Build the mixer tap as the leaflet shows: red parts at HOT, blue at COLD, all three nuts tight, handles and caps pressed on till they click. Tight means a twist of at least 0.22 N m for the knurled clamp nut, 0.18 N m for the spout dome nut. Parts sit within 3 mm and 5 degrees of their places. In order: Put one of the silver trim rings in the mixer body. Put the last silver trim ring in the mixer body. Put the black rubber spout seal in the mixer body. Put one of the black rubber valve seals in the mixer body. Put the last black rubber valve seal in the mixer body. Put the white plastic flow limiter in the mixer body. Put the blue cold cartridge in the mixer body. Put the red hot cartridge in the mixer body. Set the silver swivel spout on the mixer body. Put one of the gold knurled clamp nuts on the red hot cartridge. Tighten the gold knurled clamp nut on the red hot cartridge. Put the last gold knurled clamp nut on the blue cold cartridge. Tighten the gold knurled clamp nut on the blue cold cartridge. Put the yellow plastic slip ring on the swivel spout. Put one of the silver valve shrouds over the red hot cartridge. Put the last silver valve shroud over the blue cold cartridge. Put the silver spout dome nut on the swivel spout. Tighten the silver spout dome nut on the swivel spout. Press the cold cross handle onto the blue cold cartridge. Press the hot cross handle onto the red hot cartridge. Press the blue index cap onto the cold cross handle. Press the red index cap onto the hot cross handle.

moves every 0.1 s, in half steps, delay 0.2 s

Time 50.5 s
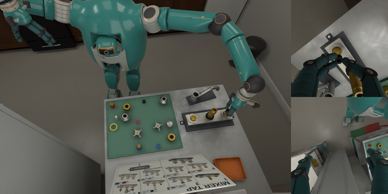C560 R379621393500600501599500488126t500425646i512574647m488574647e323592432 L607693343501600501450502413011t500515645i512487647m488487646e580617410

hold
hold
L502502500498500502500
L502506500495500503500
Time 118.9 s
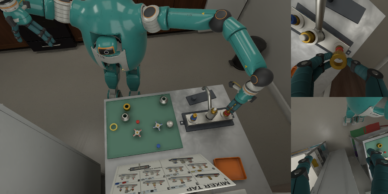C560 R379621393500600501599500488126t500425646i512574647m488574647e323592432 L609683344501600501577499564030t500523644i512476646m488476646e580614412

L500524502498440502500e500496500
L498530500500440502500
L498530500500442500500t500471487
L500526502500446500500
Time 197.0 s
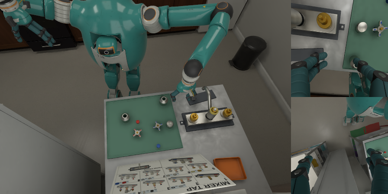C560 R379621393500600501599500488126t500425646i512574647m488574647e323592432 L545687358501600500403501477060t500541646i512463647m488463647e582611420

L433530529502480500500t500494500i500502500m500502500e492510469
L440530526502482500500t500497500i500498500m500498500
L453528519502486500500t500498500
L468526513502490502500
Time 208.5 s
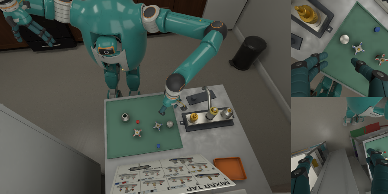C560 R379621393500600501599500488126t500425646i512574647m488574647e323592432 L529687341501600502425502434055t500537646i512464646m488464646e573619396

L391518496e441518437
L393518496e436520438
L391516496
L395520497
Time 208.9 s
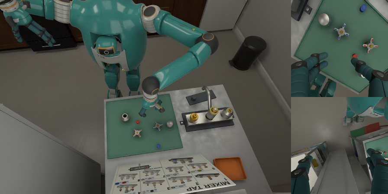C560 R379621393500600501599500488126t500425646i512574647m488574647e323592432 L505691340501600502425502434055t500537646i512464646m488464646e561622383

L400516495
L415520498
L440524497
L466520497
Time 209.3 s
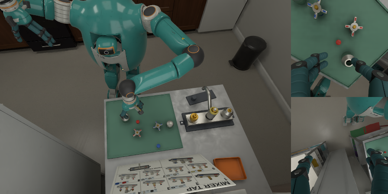C560 R379621393500600501599500488126t500425646i512574647m488574647e323592432 L482695339501600502425502434055t500537646i512464646m488464646e545627371

hold
hold
hold
hold
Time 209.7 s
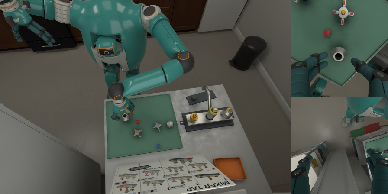C560 R379621393500600501599500488126t500425646i512574647m488574647e323592432 L470699339501600502425502434055t500537646i512464646m488464646e538630367

L500516502
L499534504498500500500
L500542502
L500538500
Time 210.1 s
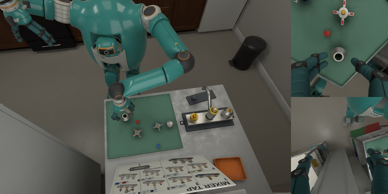C560 R379621393500600501599500488126t500425646i512574647m488574647e323592432 L470700339500600502425501434055t500537646i512464646m488464646e538630367

L500530500
L500520500
hold
L500502500
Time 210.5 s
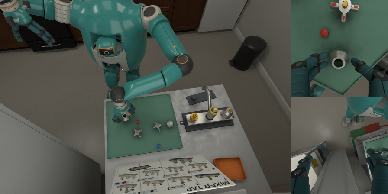C560 R379621393500600501599500488126t500425646i512574647m488574647e323592432 L470708339500600501425501434055t500537646i512464646m488464646e537635367

hold
hold
Lt500492500i500508500m500508500
Lt500488500i500512500m500512500
Li500512500m500512500
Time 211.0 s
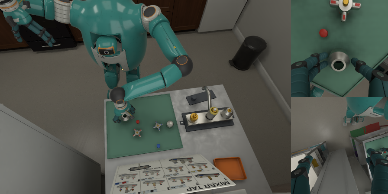C560 R379621393500600501599500488126t500425646i512574647m488574647e323592432 L470710339501600501425501434055t500536646i512464646m488464646e537635367

Lt500498499i500502499m500501499
Lt500493497i500504498m500504498
Lt500488496i500508498m500507498
L500496500t500487496i500509498m500508498
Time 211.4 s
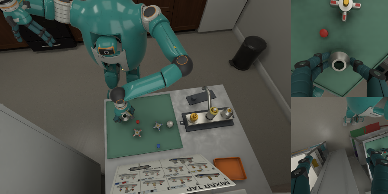C560 R379621393500600501599500488126t500425646i512574647m488574647e323592432 L470710339500600501425501434044t500531646i512470647m488470647e537635367

L500488500t500487497i500511498m500510498
L510478499
L528472500
L553470500500498500500
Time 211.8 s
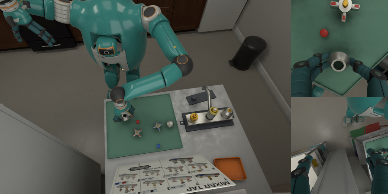C560 R379621393500600501599500488126t500425646i512574647m488574647e323592432 L470708339500600501425501434042t500529645i512470646m488471646e537635367

L577470499500496500500e560468531
L591470499500496500500
L597470498500496500500
L599472498500496500500
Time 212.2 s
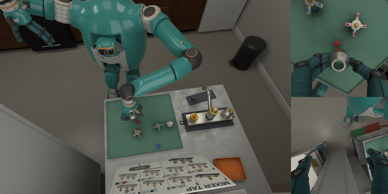C560 R379621393500600501599500488126t500425646i512574647m488574647e323592432 L483701339500600500426500433042t500529645i512470646m488471646e546630371

L602472497500496500500
L600472496500496500500
L600472496500496498500
L599472498500496498500
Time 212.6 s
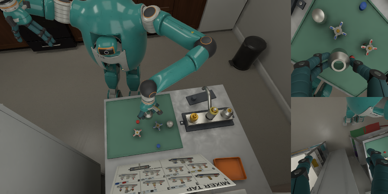C560 R379621393500600501599500488126t500425646i512574647m488574647e323592432 L505695338500600500428500431042t500529645i512470646m488471646e561624382

L600472496500496500500
L598472496500496500500
L600472496500496500500
L600472496500496498500
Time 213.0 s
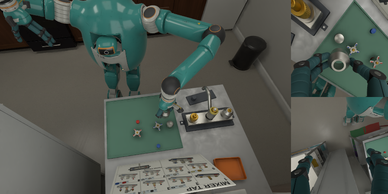C560 R379621393500600501599500488126t500425646i512574647m488574647e323592432 L524690338500600500430500429042t500529645i512470646m488471646e571620394

L600472496500496498500
L598474496500496500500
L596476496500496500500
L579488497500496498500
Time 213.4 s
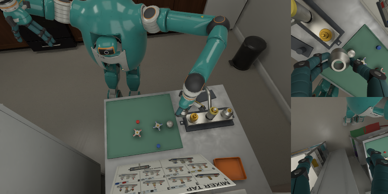C560 R379621393500600501599500488126t500425646i512574647m488574647e323592432 L548683337501600500432501427042t500529645i512470646m488471646e577616404

L551506499
L527514498
hold
hold
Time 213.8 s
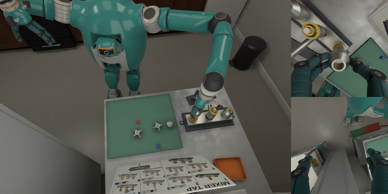C560 R379621393500600501599500488126t500425646i512574647m488574647e323592432 L563682337501600501434501425042t500529645i512470646m488471646e579615409

hold
hold
hold
L498500500e498490502
Le498490502
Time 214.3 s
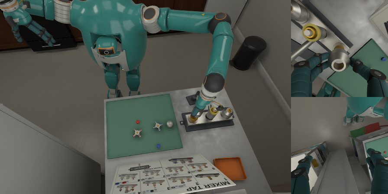C560 R379621393500600501599500488126t500425646i512574647m488574647e323592432 L563682337501600501434501425042t500529645i512470646m488471646e579616409

L498498500498500502500
hold
L502500500
hold
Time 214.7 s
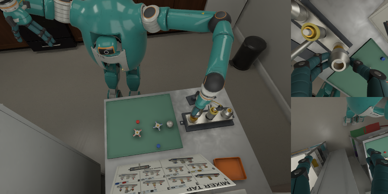C560 R379621393500600501599500488126t500425646i512574647m488574647e323592433 L563682337500600500434500425042t500529645i512470646m488471646e579614409

L502504498502500498500
L502508498503500496500
L502516500
L500520502
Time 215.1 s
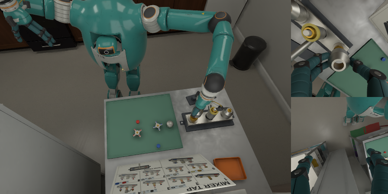C560 R379621393500600501599500488126t500425646i512574647m488574647e323592432 L563683337501600501434501425042t500529645i512470646m488471646e579614409

L500526500
L500526500
L500526500
L498520500
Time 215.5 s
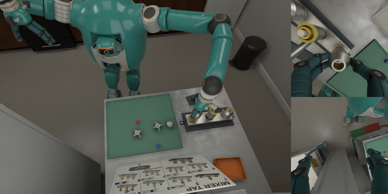C560 R379621393500600501599500488126t500425646i512574647m488574647e323592432 L563688337502600501434502425042t500529645i512470646m488471646e579616408

L500512500
hold
hold
L500498500
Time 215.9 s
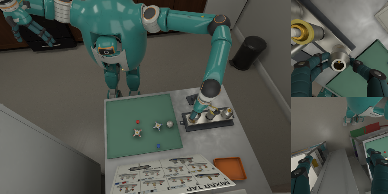C560 R379621393500600501599500488126t500425646i512574647m488574647e323592432 L563692337502600501434502425042t500529645i512470646m488471646e579617407

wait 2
L500502500
L500506500
L500510500
L500510500
L500510500
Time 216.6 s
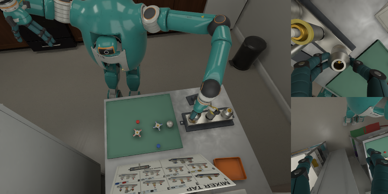C560 R379621393500600501599500488126t500425646i512574647m488574647e323592432 L563692337502600501434502425042t500529645i512470646m488471646e579617407

L500510500
L500512500
L500512500
L500510500
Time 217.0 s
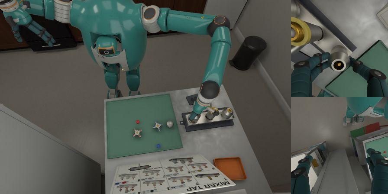C560 R379621393500600501599500488126t500425646i512574647m488574647e323592432 L563695337502600501434502425042t500529645i512470646m488471646e579618407

L500510500
L500510500
L500510500
L500510500
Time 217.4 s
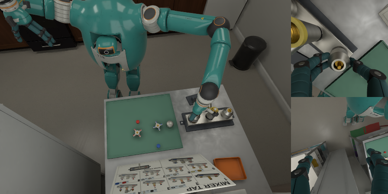C560 R379621393500600501599500488126t500425646i512574647m488574647e323592432 L563697337502600501434502425042t500529645i512470646m488471646e579619407

L500510500
L500510500
hold
hold
